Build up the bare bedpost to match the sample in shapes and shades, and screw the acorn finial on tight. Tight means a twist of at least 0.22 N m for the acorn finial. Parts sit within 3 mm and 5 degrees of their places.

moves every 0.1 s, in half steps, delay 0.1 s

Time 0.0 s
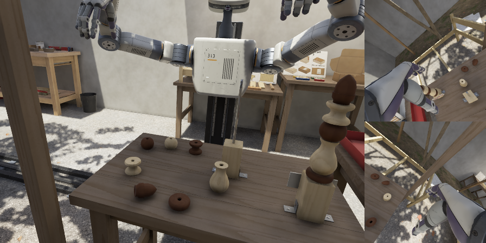C520 R440501437500600500471500404096t515488623i521606624m504606625r487607622l472604602e419503520 L561485393500600500529500596096t515512623i521394624m504394625r487393622l472396602e632482444

hold
B500504506
B500513521
B500524539
B501533553
B502536558
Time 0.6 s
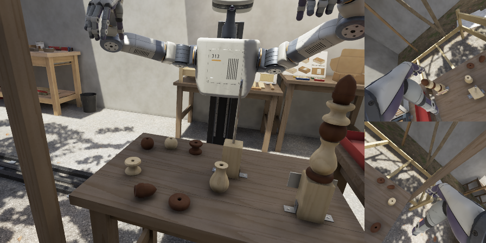C520 R453501427501600500478500402096t515488623i521606624m504606625r487607622l472604602e425503511 L577484392501600500522500598096t515512623i521394624m504394625r487393622l472396602e642482447

B503533554
B503525541
B502513522
hold
hold
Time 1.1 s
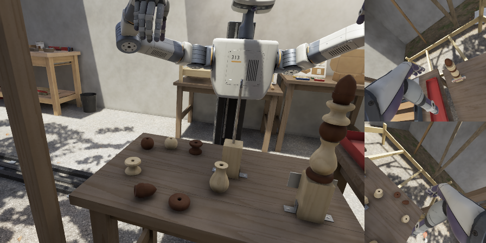C520 R486501409499600500493500400096t515488623i521606624m504606625r487607622l472604602e447503486 L614485392499600500507500600096t515512623i521394624m504394625r487393622l472396602e671482457

hold
hold
hold
hold
hold
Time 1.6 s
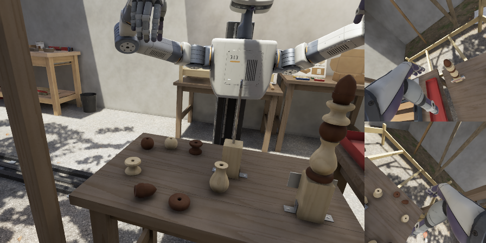C520 R484501409500600500492500400096t515488623i521606624m504606625r487607622l472604602e446503486 L612485392500600500508500600096t515512623i521394624m504394625r487393622l472396602e670482457

hold
hold
hold
hold
hold
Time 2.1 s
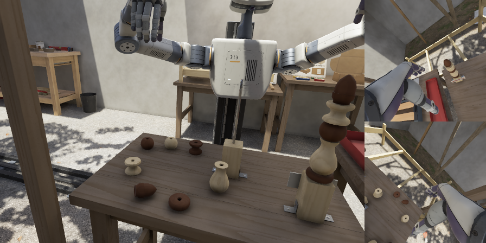C520 R484501409500600500492500400096t515488623i521606624m504606625r487607622l472604602e446503486 L612485392500600500508500600096t515512623i521394624m504394625r487393622l472396602e670482457

Ri498500500m500487500r500495501
Ri496500500m500461491r500472499l501485506
Ri495500500m501444468r501440477l505454502
Rm502454454r502442452l507437477
Ri498500500m502477460r505467448l506453454
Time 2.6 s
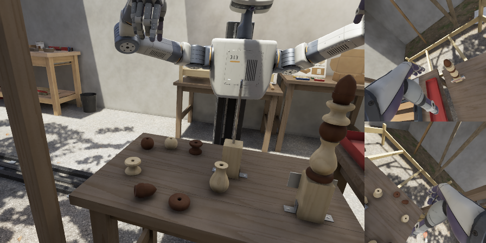C520 R484501409500600500492500400078t515488623i517605624m505556605r485558611l473571608e446503486 L612485392500600500508500600096t515512623i521394624m504394625r487393622l472396602e670482457

Rm501494479r503492468l504482458
Rr500499492l500499479
Rr500500498l501500496
R502506498t500509501i500491501r499501498l501500497
R504518492500500498500t500512501i500489501
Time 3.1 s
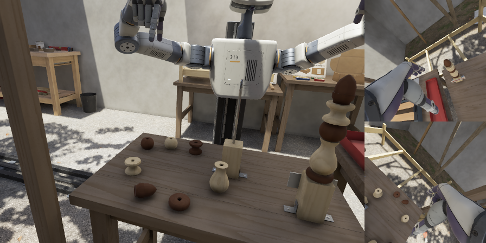C520 R484501409500600500492500400071t515488623i515605624m506543575r490540568l479538562e446503486 L612485392500600500508500600096t515512623i521394624m504394625r487393622l472396602e670482457

R508540480500500494500t500508501l500501498
R514568466500500490500t500505500i500496500
R517590454498500486500
R521602450498500484500
R521604450498500484500
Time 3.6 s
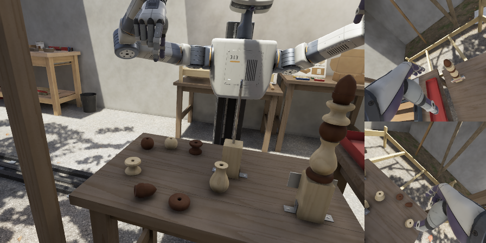C520 R487514402507600500492500400053t515500624i516593625m506543575r490541566l479539560e446508485 L612485392500600500508500600096t515512623i521394624m504394625r487393622l472396602e670482457

R523604450498500484500e500542492
R523606448498500484500e502538492
R523606448498500484500
R521606448498500484500
R521604448498502484500
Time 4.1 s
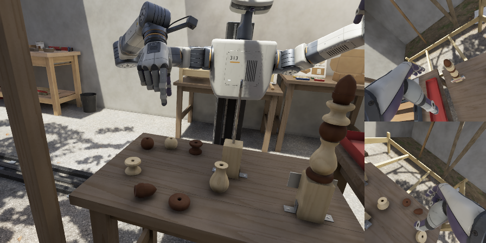C520 R493539390519598499493500400053t515500624i516593625m506543575r490541566l479539560e446518484 L612485392500600500508500600096t515512623i521394624m504394625r487393622l472396602e670483457

R521606448498500482500
R521606448498500484500
R521606448498500484500
R523606450498502484500
R521608452498502484500e528548476
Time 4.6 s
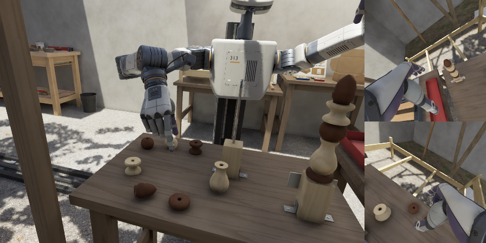C520 R498561379531595498493500400053t515500624i516593625m506543575r490541566l479539560e449530479 L612485392500600500508500600096t515512623i521394624m504394625r487393622l472396602e670483457

R519610456498502484500e530548476
R516608462498500484500e528548484
R512598472498500486500
R506576482498500490500
R502542492498502494500
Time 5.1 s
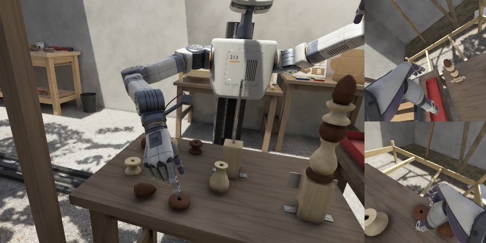C520 R503587369544590497492501400053t515500624i516593625m506543575r490541566l479539560e456541474 L612485392500600500508500600096t515512623i521394624m504394625r487393622l472396602e670482457

R500518498
hold
hold
hold
R500508500
R500518502500498500500
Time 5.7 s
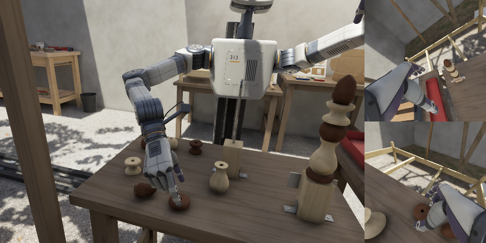C520 R503591369545589496492500400053t515500624i516593625m506543575r490541566l479539560e457545473 L612485392500600500508500600096t515512623i521394624m504394625r487393622l472396602e670482457

R500534502
R500542500t500507500i500493500
R500542500t500513500i500487500
R500530500t500512500i500487500
R500518500t500502500i500497500
